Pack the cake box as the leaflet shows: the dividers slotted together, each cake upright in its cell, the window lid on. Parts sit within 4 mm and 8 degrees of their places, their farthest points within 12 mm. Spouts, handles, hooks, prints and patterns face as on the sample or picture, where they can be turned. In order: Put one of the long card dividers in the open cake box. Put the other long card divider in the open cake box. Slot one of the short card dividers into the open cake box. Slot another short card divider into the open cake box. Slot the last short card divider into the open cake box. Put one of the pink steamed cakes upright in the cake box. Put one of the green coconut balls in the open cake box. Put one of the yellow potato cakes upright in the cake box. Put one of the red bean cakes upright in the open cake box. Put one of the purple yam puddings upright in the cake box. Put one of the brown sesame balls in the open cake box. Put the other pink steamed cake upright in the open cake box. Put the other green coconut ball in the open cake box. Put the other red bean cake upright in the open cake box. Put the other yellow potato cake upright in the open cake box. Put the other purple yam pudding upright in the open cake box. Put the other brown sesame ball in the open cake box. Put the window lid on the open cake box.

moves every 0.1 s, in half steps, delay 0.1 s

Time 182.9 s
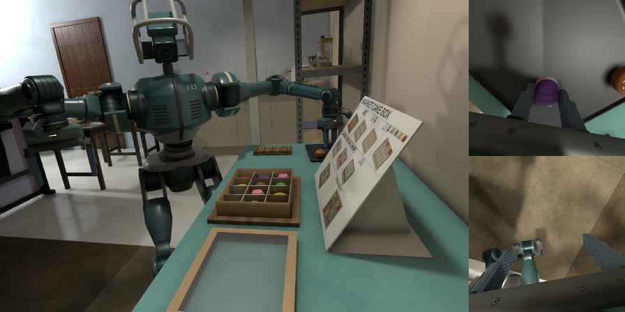C517 R393554409500600500407500464110e329508448 L596587545500600500415500447036e545520599

hold
L500500500500500500497
L500500500500500500496
L500500500500500500508
hold
L500498500500500500508
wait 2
L500498500
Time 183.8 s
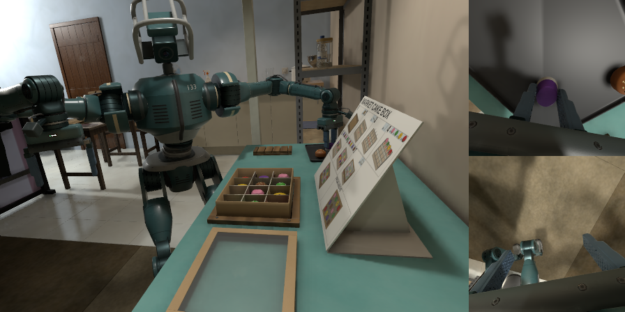C517 R393554409500600500407500464110e329508448 L596586545500600500415500447032e545520599

hold
L500498500
hold
L500500500500500500508
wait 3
L500476500
L500450498
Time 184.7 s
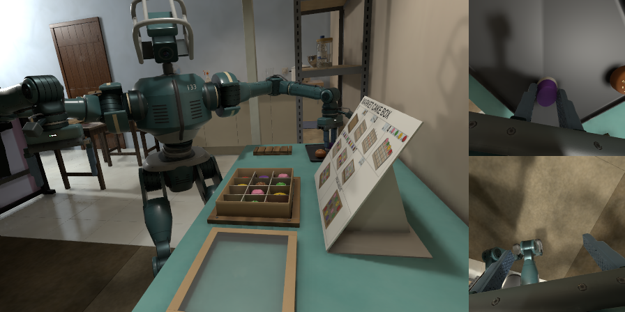C517 R393554409500600500407500464110e329508448 L596586545500600500415500447031e545520599

L494432492
L484428482e502504498
L461450456
L439476431500498500500
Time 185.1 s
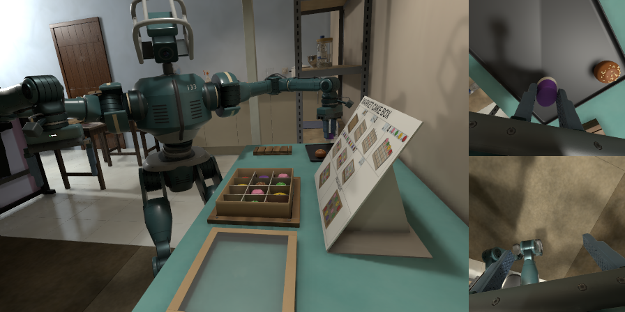C517 R393554409500600500407500464110e329508448 L595573543500600500415500447031e545520599

L425494419
L423498417
L423500417500498502500
L425500417e539508456
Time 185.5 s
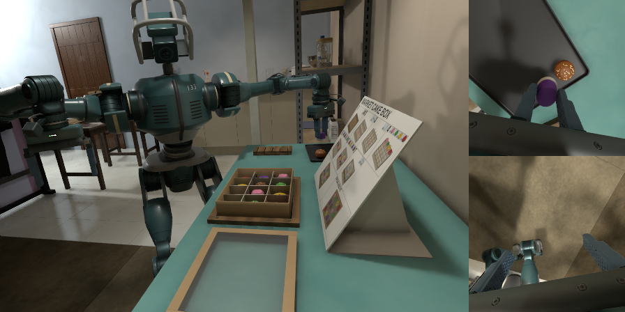C517 R393554409500600500407500464110e329508448 L581570528501600500416501446031e549519595

L425500419498498502500
L425500419
L425498417
L425500419500498502500
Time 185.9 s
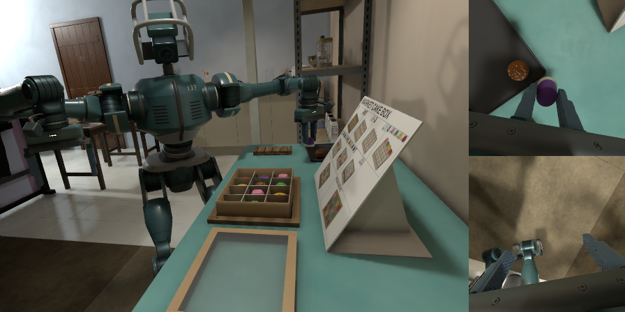C517 R393554409500600500407500464110e330508448 L565570510500600500416500445031e557520585

L425500419
L425498417500498500508
L425498417
L425500419498498502500
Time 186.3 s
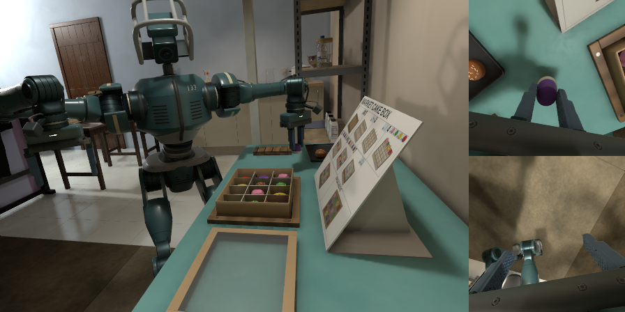C517 R393554409500600500407500464110e330508448 L549570493500600501417501444031e566521565

L427500419498498502500e515502386
L427500419e505498382
L427498419500498500500
L425498419
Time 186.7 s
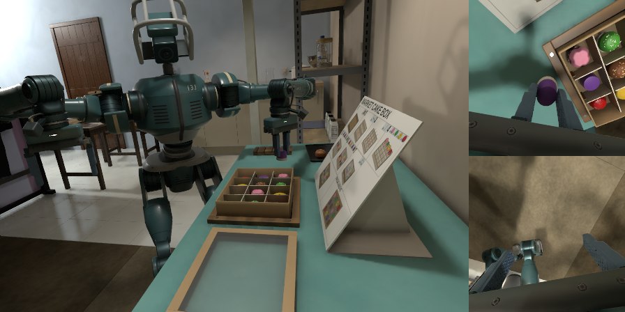C517 R393554409500600500407500464110e330508448 L533570475500600500418500443030e570522540

L427498419
L425500419
L427500419498498500500
L427500419e453496401
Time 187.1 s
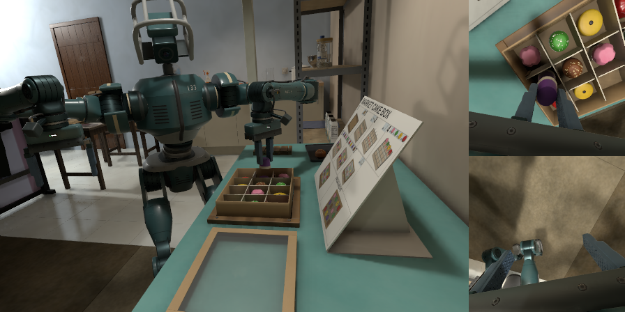C517 R393554409500600500407500464110e330508448 L517569458500600501418501443030e565523515

L427506419e447494407
L429510421
L443514437500498502500
L459514456
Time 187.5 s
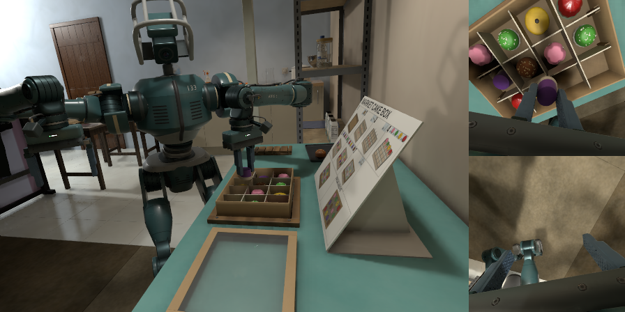C517 R393554409500600500407500464110e330508448 L502570441501600500419501442030e553523494

L478510476
L492502492498500500500
hold
hold
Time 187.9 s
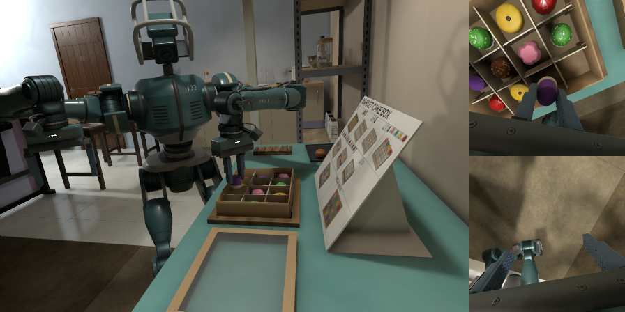C517 R393554409500600500407500464110e330508448 L496572434500600500419500441030e548524488

hold
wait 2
L502500502
hold
hold
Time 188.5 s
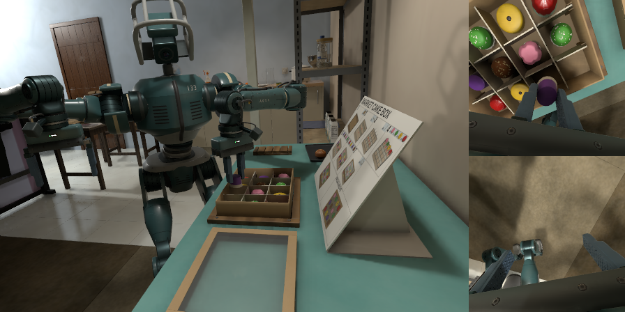C517 R393554409500600500407500464110e330508448 L496572435500600500419500441030e548524488

hold
L500512500500502498500
L500526500502504498500
L500544500
L500554500
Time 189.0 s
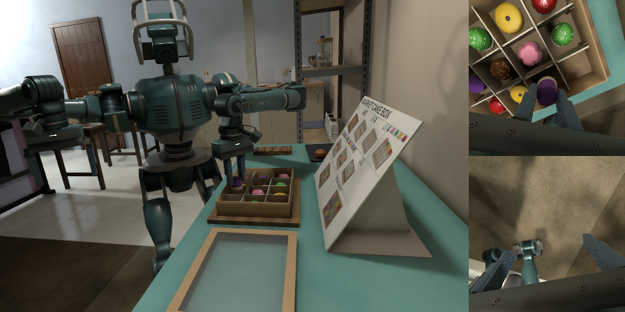C517 R393554409500600500407500464110e329508448 L496575435501600501418501442030e548525488

L500552502
L498538502500500500510
L500520500
hold
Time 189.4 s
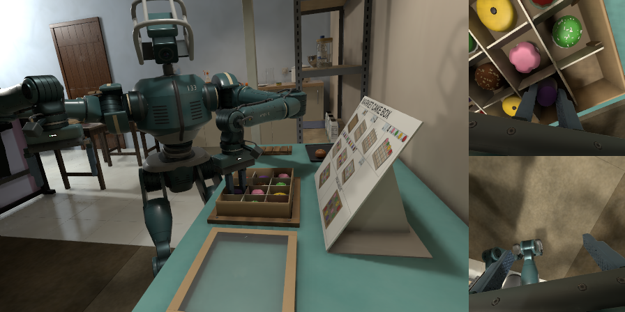C517 R393554409500600500407500464110e329508448 L496585435501600501418501442033e547530488

hold
hold
hold
L500482500
L500464500e502474498
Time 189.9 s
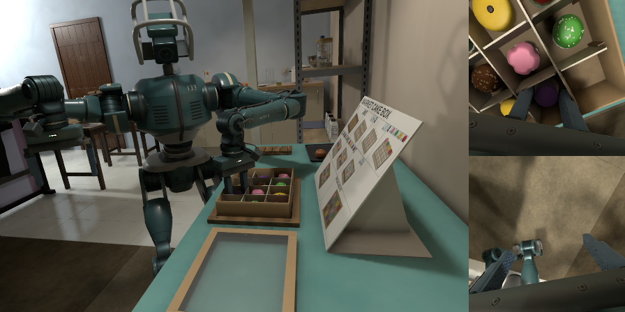C517 R393554409500600500407500464110e329508448 L496586435501600501418502442040e547530489

L498444500
L504434504500498500514
L528442528500484500500
L555460555500470500500
